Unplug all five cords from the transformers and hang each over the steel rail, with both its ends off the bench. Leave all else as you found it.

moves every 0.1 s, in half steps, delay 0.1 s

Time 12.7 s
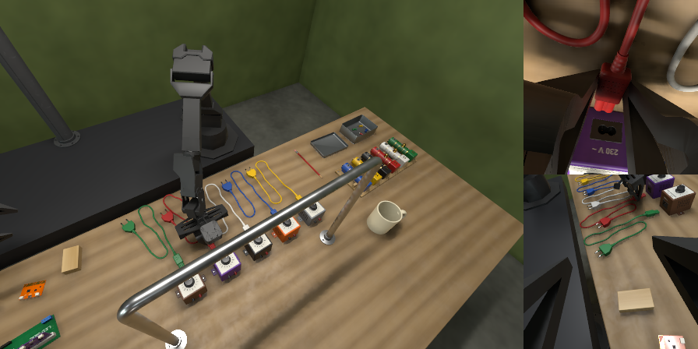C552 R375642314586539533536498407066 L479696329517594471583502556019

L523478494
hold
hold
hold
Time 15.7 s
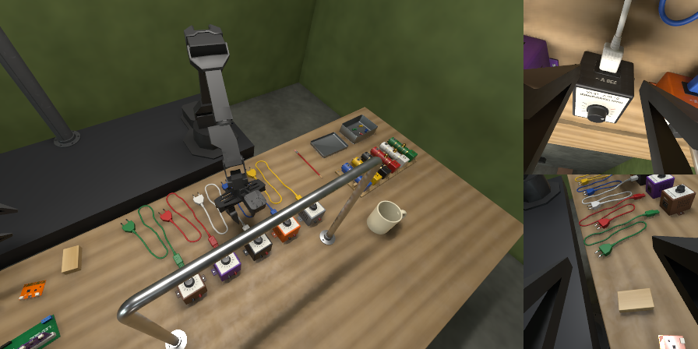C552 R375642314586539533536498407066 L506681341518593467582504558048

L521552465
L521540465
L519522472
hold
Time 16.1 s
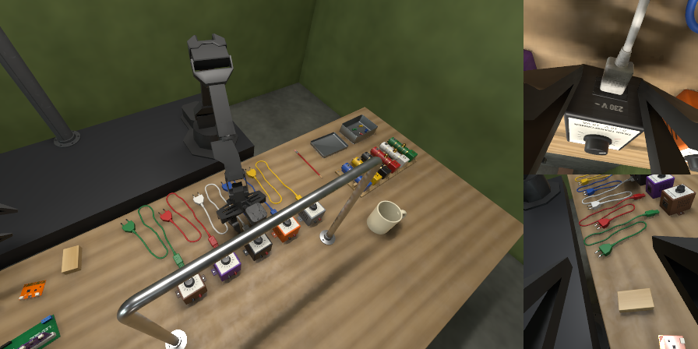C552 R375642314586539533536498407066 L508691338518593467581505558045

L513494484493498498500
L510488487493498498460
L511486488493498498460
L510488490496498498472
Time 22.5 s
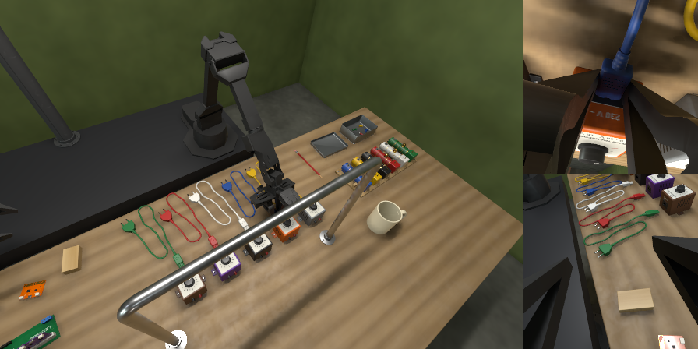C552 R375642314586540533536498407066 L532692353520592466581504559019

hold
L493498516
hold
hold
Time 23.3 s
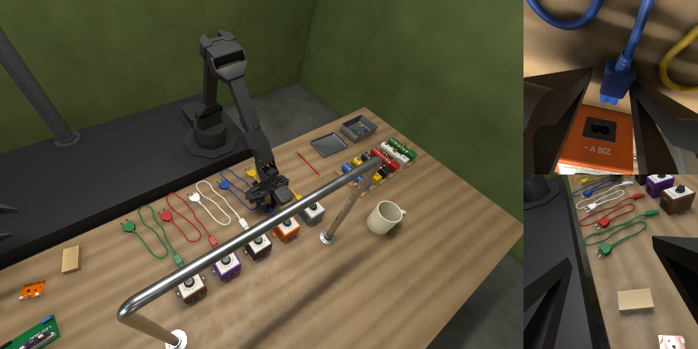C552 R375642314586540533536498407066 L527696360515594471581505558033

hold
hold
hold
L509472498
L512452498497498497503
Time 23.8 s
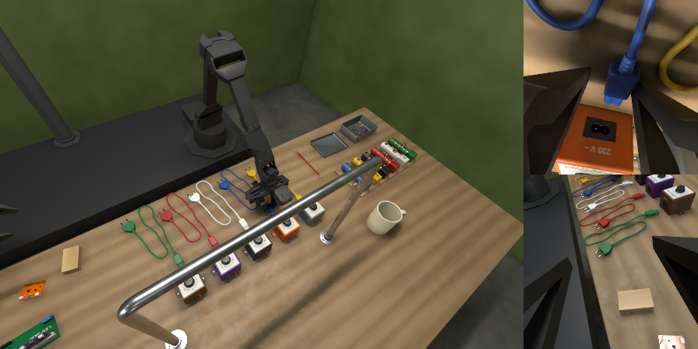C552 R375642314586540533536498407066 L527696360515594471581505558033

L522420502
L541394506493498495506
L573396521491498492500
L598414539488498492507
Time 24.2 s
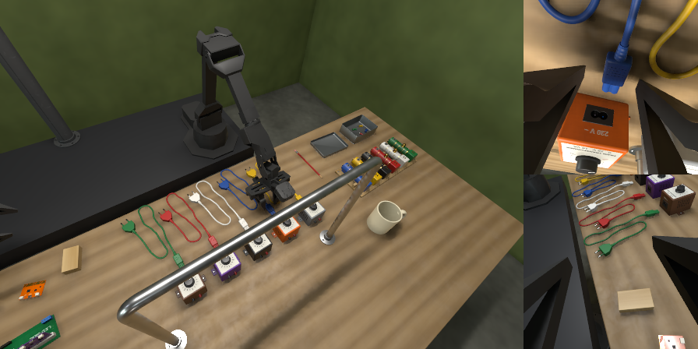C552 R375642314586540533536498407066 L527689361514595472581505558042

L617438553487498490500
L622454556487496490500
L606462546
L583472533491496492500
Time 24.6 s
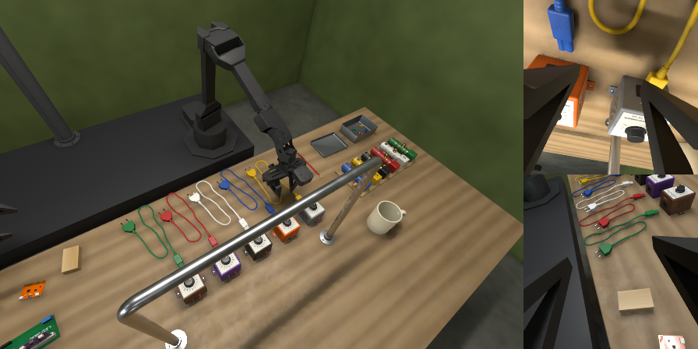C552 R375642314586540533536498407066 L544680370517593468582505557049

L552480517
L532484505493498495503
hold
hold
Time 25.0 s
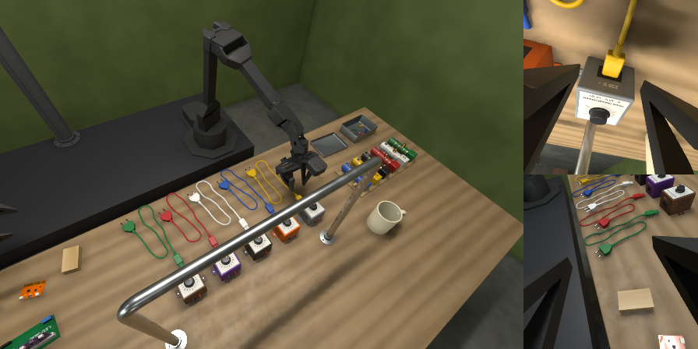C552 R375642314586540533536498407066 L551679374519592466581505558052

hold
L513484497499500496500
hold
hold
hold
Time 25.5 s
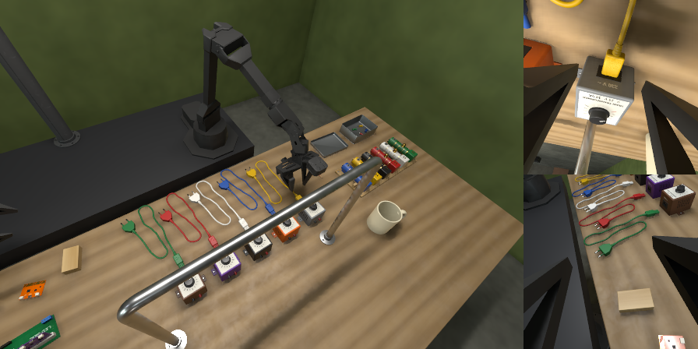C552 R375642314586540533536498407066 L551679374518592466581505558052

L517500486495498494500
L524514478495498491496
L529534469
L528546462495500491497
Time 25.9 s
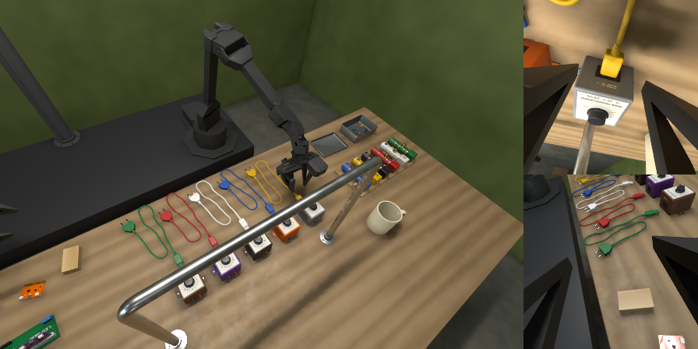C552 R375642314586540533536498407066 L552682373520592466581504559048

L526546459
L524540463497502493500
L520522474
hold
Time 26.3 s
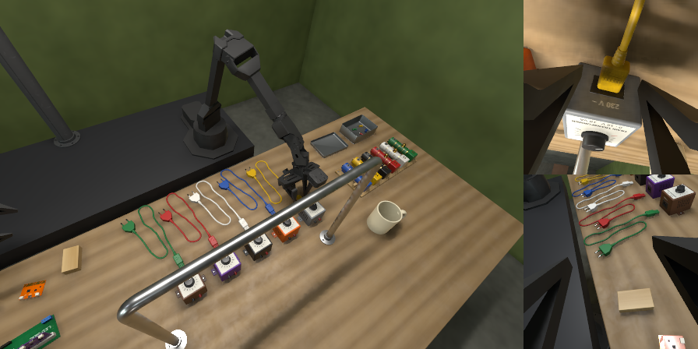C552 R375642314586540533536498407066 L554690369521591465581504559046

hold
L510488487496500495460
L510486487496502495460
L510486487496502495469
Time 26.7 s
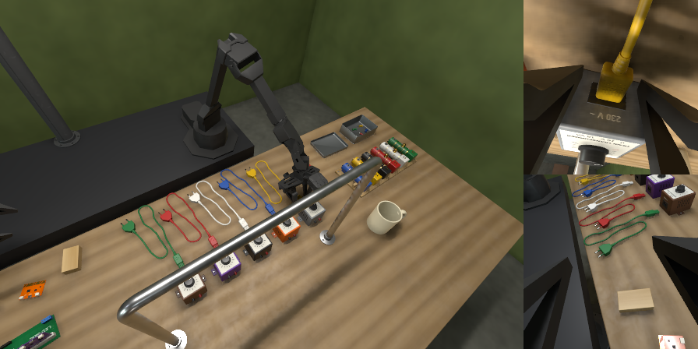C552 R375642314586540533536498407066 L555692368522591465581503559031

hold
L508486488
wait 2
L503490497499500498500
L499496508500498500500
L493502521503498503500
L489508532504496505500
L484510541505496506500
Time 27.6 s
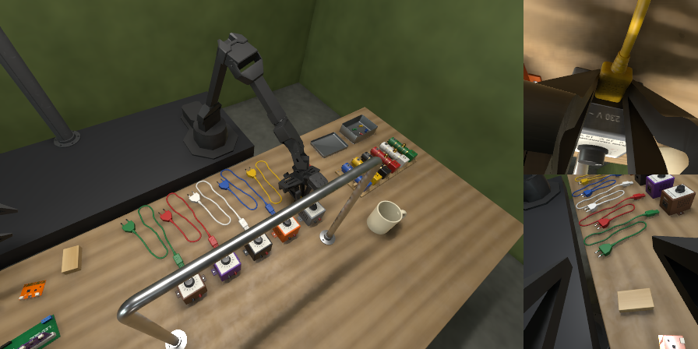C552 R375642314586540533536498407066 L555692368522591465581503559019

L479514550506496508500
L477514554
L475514556
hold
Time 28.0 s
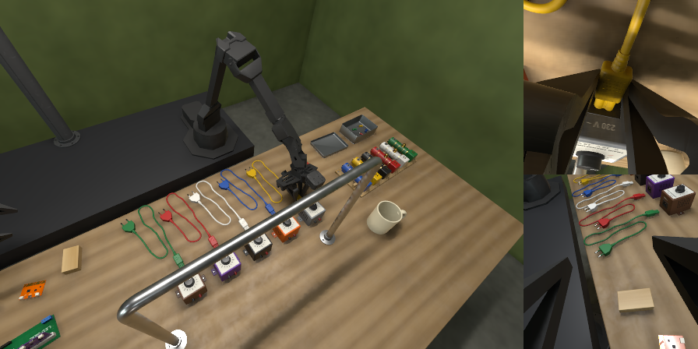C552 R375642314586540533536498407066 L553694373520592467580504559019

L498494517500498500500
hold
hold
L501488504499500498515
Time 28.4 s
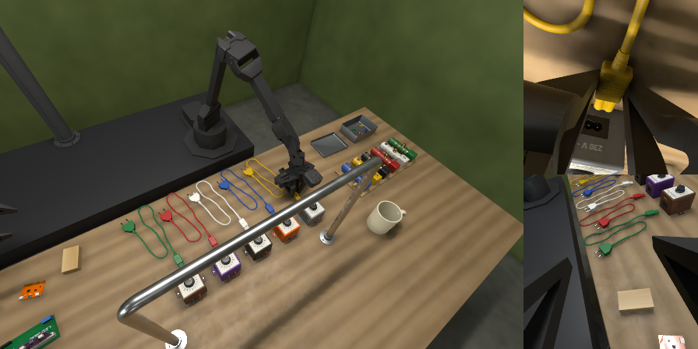C552 R375642314586540533536498407066 L551696376518593469580505560019

hold
hold
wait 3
L506470508
L503450513499498498503
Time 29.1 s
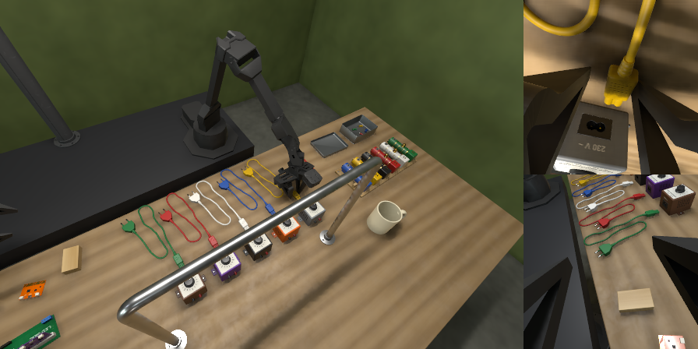C552 R375642314586540533536498407066 L551695376518593468580505560033

L490418523
L474396534499498496503
L444408555500500497500
L421434574503502497504
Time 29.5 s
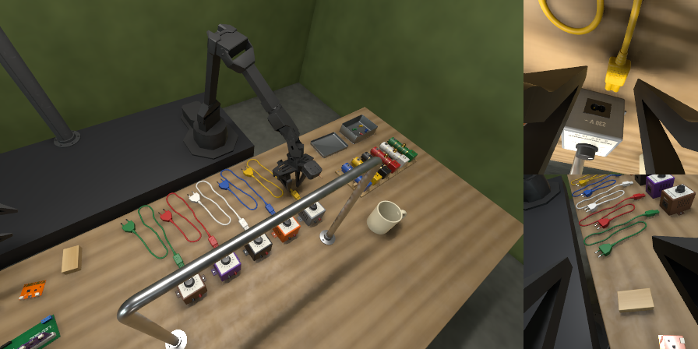C552 R375642314586540533536498407066 L548686379517594469580506560039

L404462588504500499500
L397478593504502499503
L395484592504502499500
L399488589504502499500
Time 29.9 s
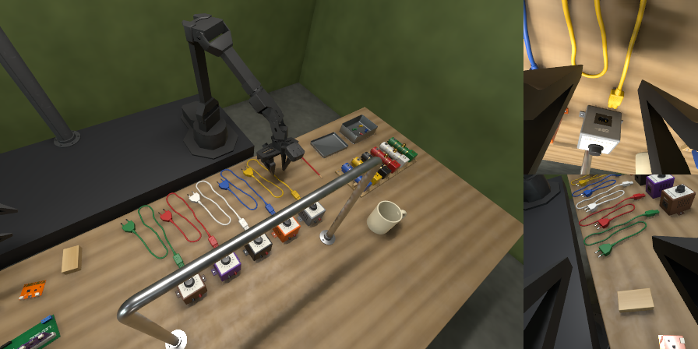C552 R375642314586540533536498407066 L530681394515595472581505559046

L414490575
L434492558502500499500
L459494535
L481494518500500500503
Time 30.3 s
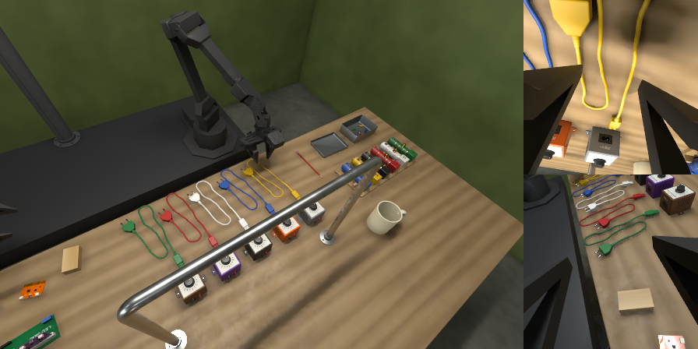C552 R375642314586540533536498407066 L518680404514595473581504559046

hold
hold
L504494502
L504494502499500496500
hold
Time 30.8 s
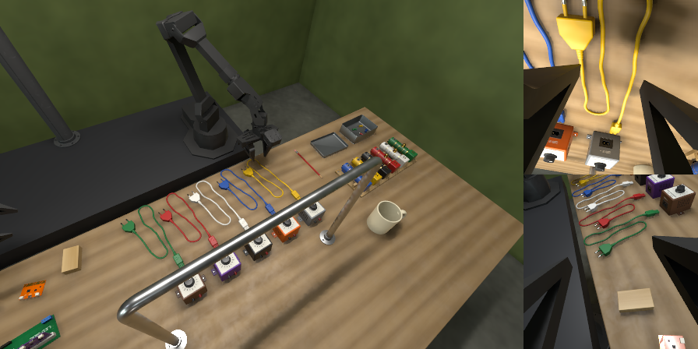C552 R375642314586540533536498407066 L517680405513596474581505559049

hold
hold
L505508493500492497491
L505522483500484497477
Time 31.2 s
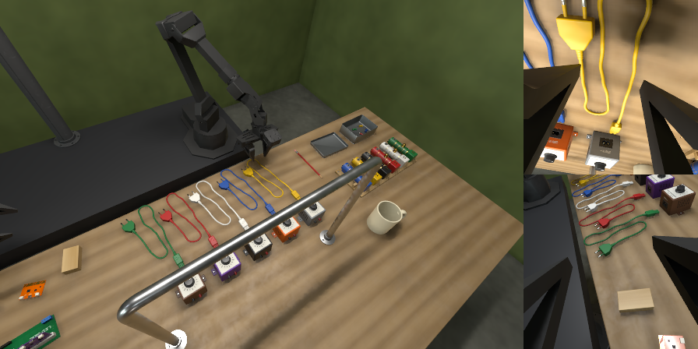C552 R375642314586540533536498407066 L517680405514595474581504559044

L503542469499474498500
L502556458499470498494
L503556462502474499500
L506552469502482499497
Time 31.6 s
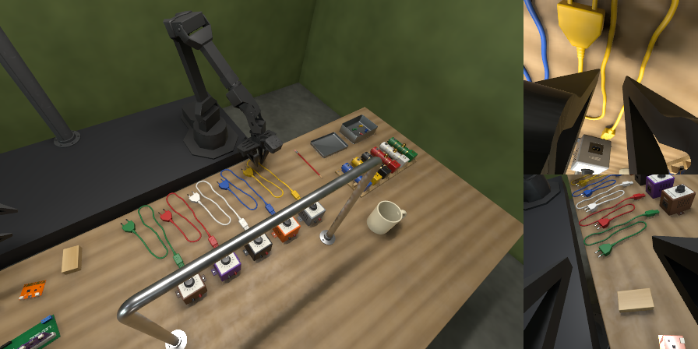C552 R375642314586540533536498407066 L517688400518595476569505572020

L508544478
L510538487
L508526491
hold
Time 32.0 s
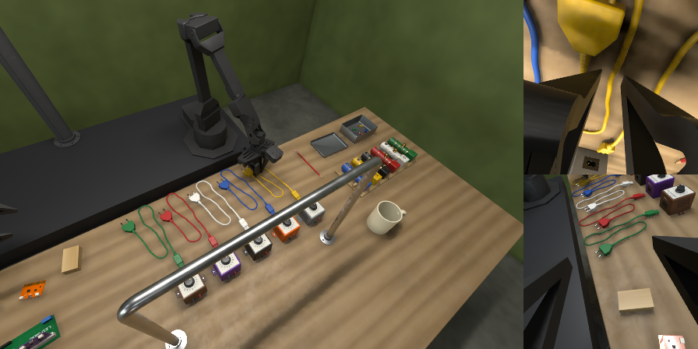C552 R375642314586540533536498407066 L518694398519596478567504574017

hold
hold
L500498497499502498483
hold
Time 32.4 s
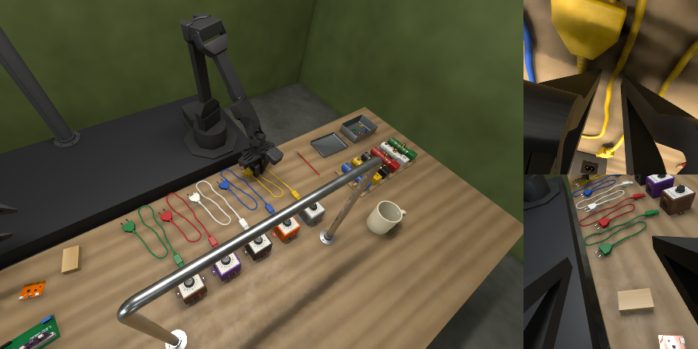C552 R375642314586540533536498407066 L519695398519596478566504575017

hold
hold
hold
hold
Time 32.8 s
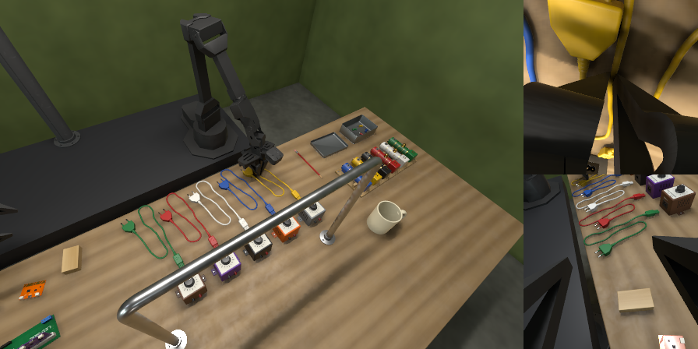C552 R375642314586540533536498407066 L519695398519596478567504574003

hold
hold
L502476496495504491500
L503450497492508483500
L505410496486514473500
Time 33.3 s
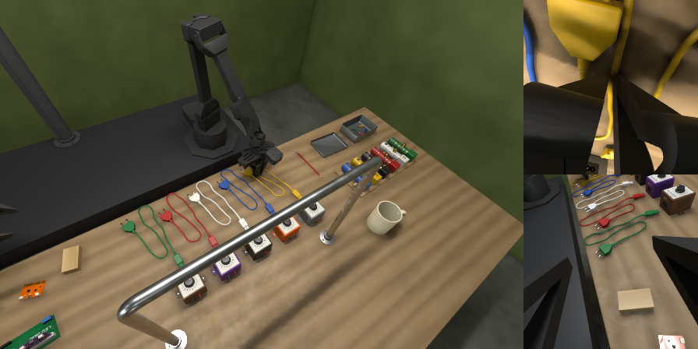C552 R375642314586540533536498407066 L518695398519596478567504574003

L505378493480518465500
L508354491476518460500
L510342487475516459500
L512338480476514460500
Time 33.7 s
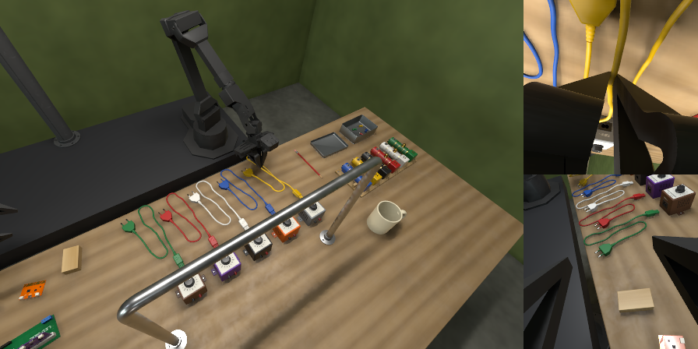C552 R375642314586540533536498407066 L519680397531589467573500568003

L516332472474512462500
L518328462474510462500
L518328455474510464500
L517328448472508466500
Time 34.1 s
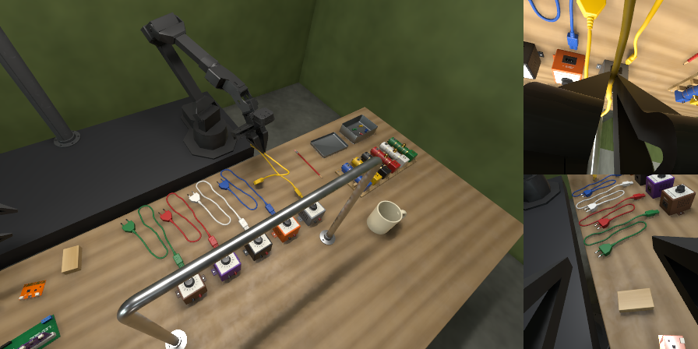C552 R375642314586540533536498407066 L520654394545576453577493563003

L517328445472508469500
L517328445472506469500
L517328445472506469500
L517326445472506469500
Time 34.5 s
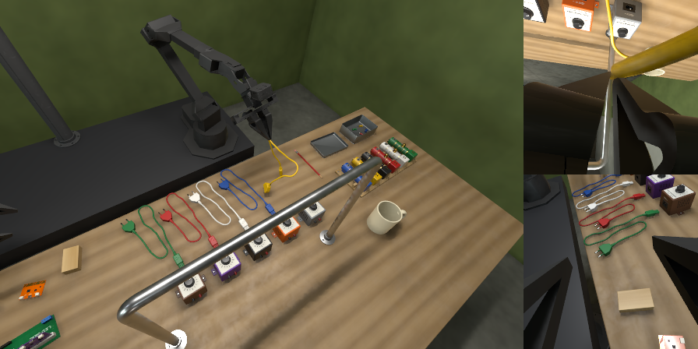C552 R375642314586540533536498407066 L522634387553563443578491562003

L517324445472506469500
L516324446472506469500
L513324446473506470500
L512324444472506469500
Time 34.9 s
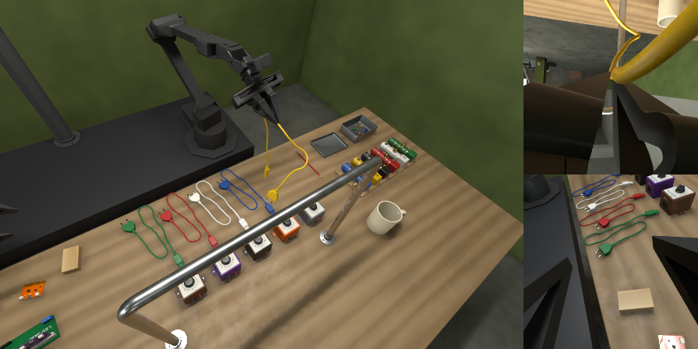C552 R375642314586540533536498407066 L525610379559548435578487561003

L512324444472506469500
L511324447472506469500
L513324449472506469500
L513324449471504470500
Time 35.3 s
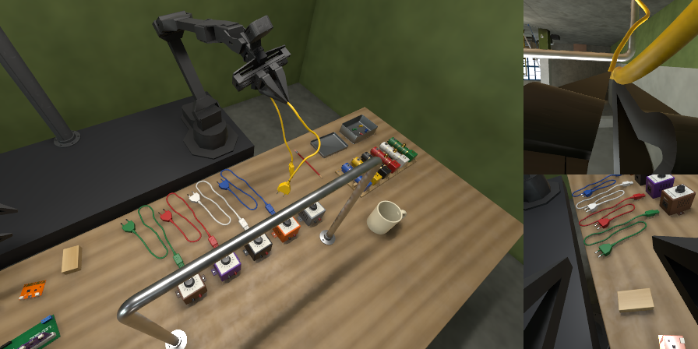C552 R375642314586540533536498407066 L527584369562528427578483560003

L516326446470504473500
L524336434470504478500
L537352422469504484500
L554380405471502495500
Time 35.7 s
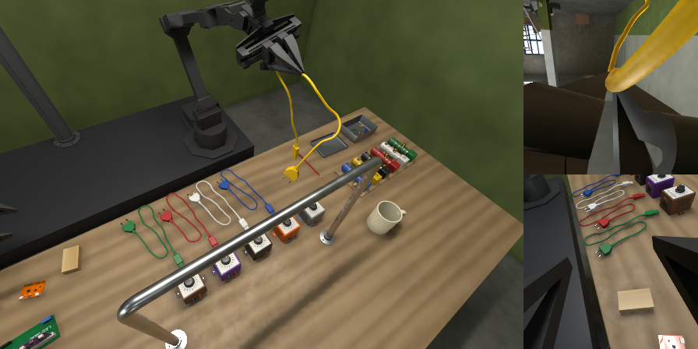C552 R375642314586540533536498407066 L531561360563511423577482561003

L568408394471502505500
L579438385474502513500
L587462384477500519500
L589478385476500522500
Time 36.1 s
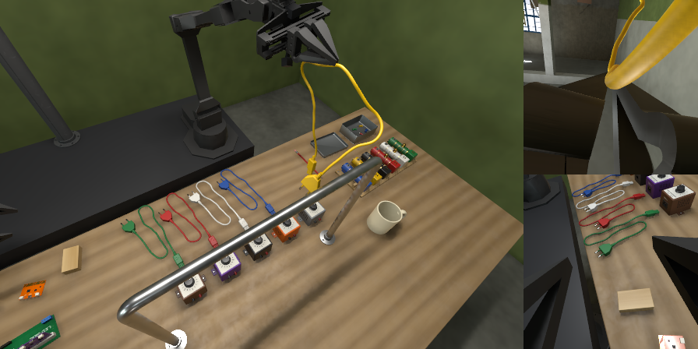C552 R375642314586540533536498407066 L541551345563504422578492562003

L591490386478500523500
L589504390482500522500
L585518398485500523500
L570540421499498524500
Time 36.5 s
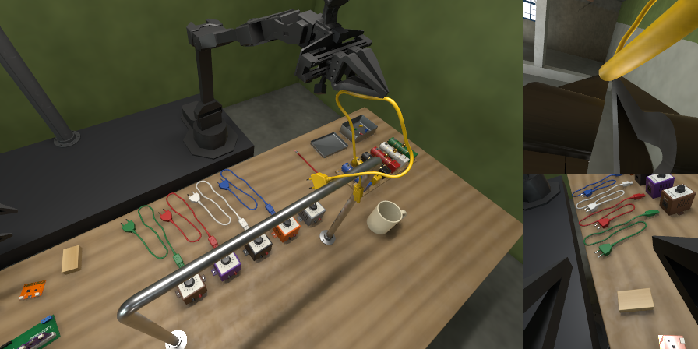C552 R375642314586540533536498407066 L555552326562506422578509563003

L549560446513498526500
L524570478528500526500
L504572502534502524500
L491572518539502523500
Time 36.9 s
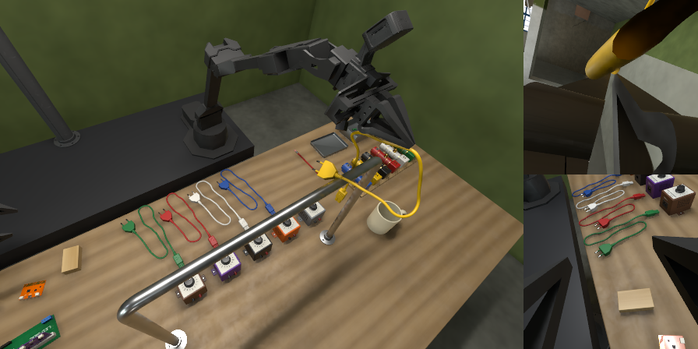C552 R375642314586540533536498407066 L565567313560524424575517564003

L487570526539502520500
L487560526537502517500
L489546522530502515500
L493520516519500508500
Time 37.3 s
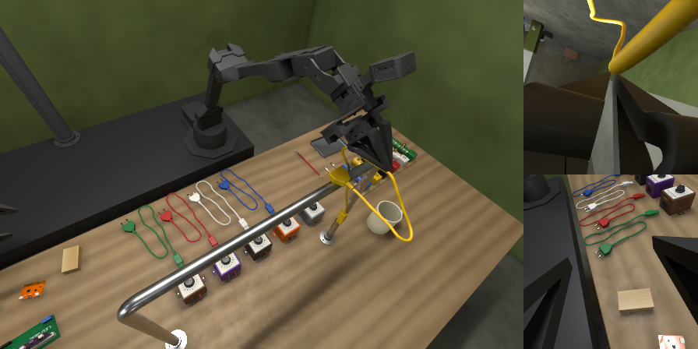C552 R375642314586540533536498407066 L563582315554549431574511566003

hold
L498482510500500497500
hold
hold
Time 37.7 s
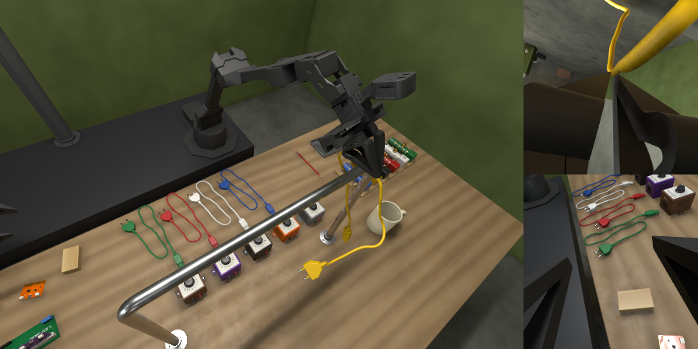C552 R375642314586540533536498407066 L563586316552556435574509567003

hold
hold
hold
hold
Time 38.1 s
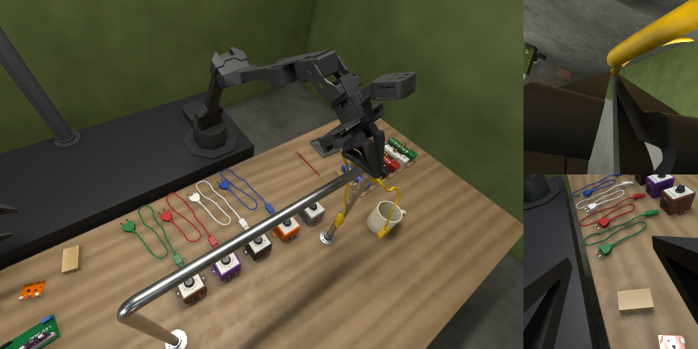C552 R375642314586540533536498407066 L563586316552556435574509567003

hold
hold
hold
hold
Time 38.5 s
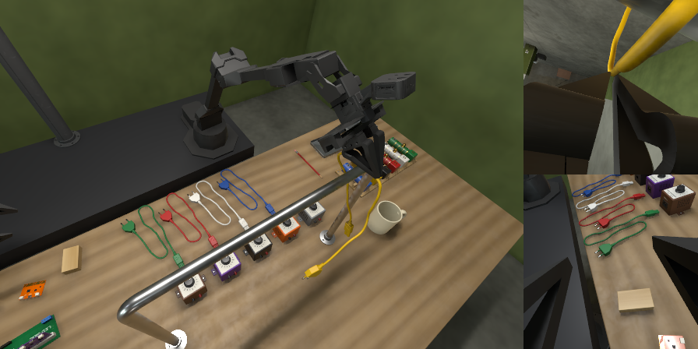C552 R375642314586540533536498407066 L563586316552556435574509567003

hold
hold
hold
hold
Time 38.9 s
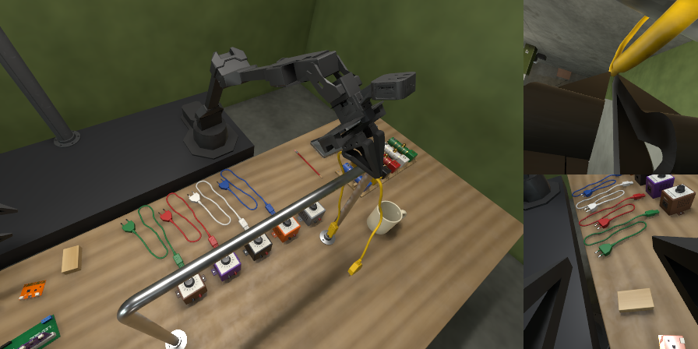C552 R375642314586540533536498407066 L563586316552556435574509567003

hold
hold
hold
hold
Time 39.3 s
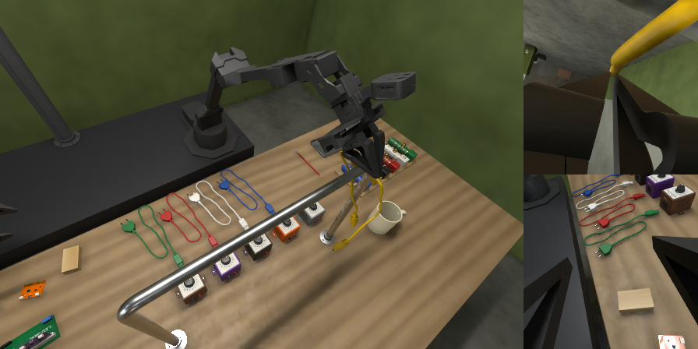C552 R375642314586540533536498407066 L563586316552556435574509567003

hold
hold
hold
hold
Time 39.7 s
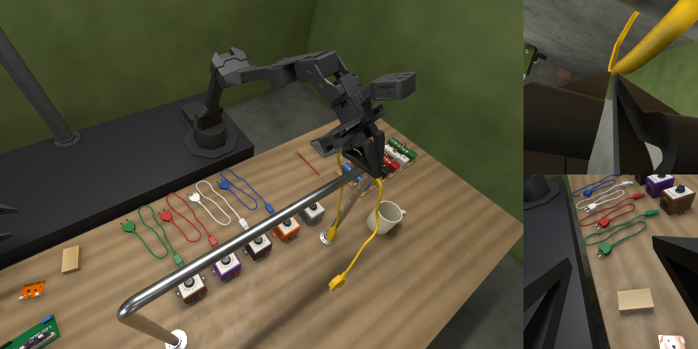C552 R375642314586540533536498407066 L563586316552556435574509567003

hold
hold
hold
hold
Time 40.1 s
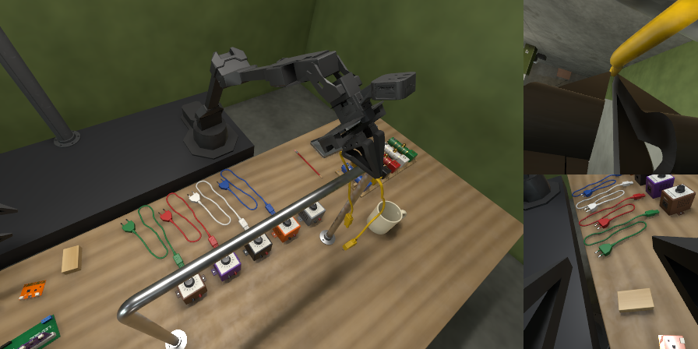C552 R375642314586540533536498407066 L563586316552556435574509567003

hold
hold
hold
hold
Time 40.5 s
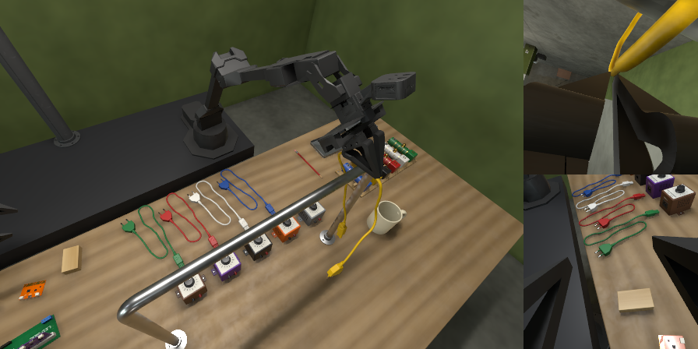C552 R375642314586540533536498407066 L563586316552556435574509567003

hold
hold
hold
hold
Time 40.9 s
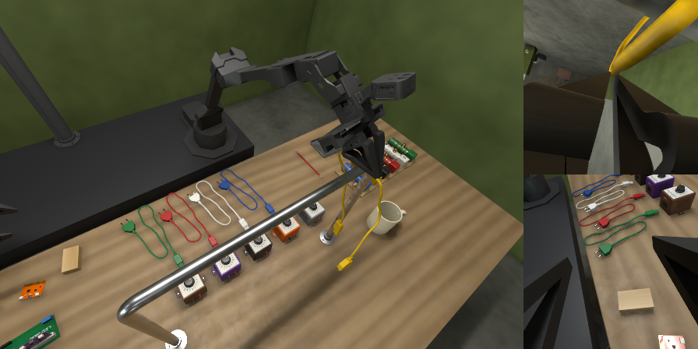C552 R375642314586540533536498407066 L563586316552556435574509567003

hold
hold
hold
hold
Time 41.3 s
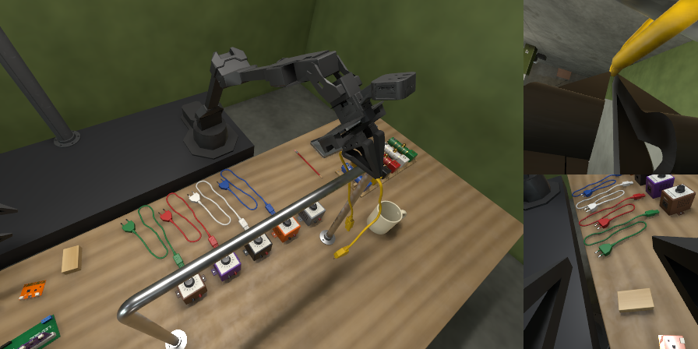C552 R375642314586540533536498407066 L563586316552556435574509567003

hold
hold
hold
hold
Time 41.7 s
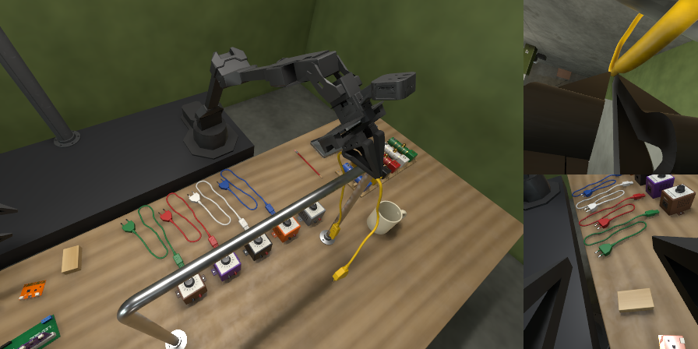C552 R375642314586540533536498407066 L563586316552556435574509567003

hold
L497472505496500495540
L497472505496500495540
L497472505495500494539
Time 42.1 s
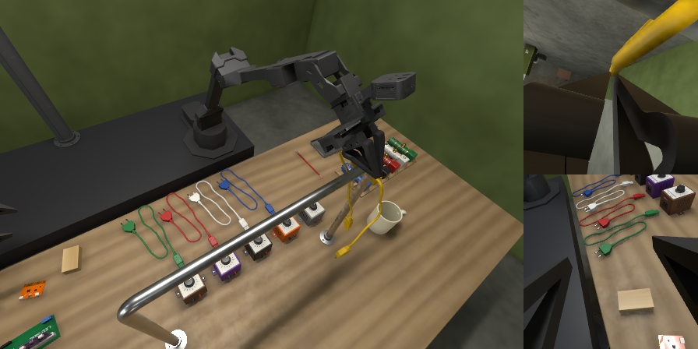C552 R375642314586540533536498407066 L563586316552556435574509567009

L497474505
hold
hold
hold
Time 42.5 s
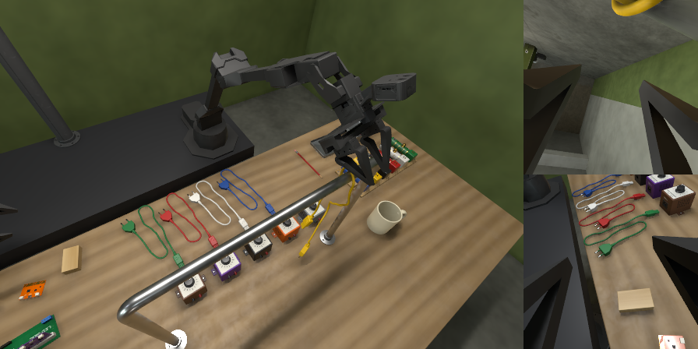C552 R375642314586540533536498407066 L563587316552556435574509567048

hold
hold
L482454519497502493500
L469438535500506490500
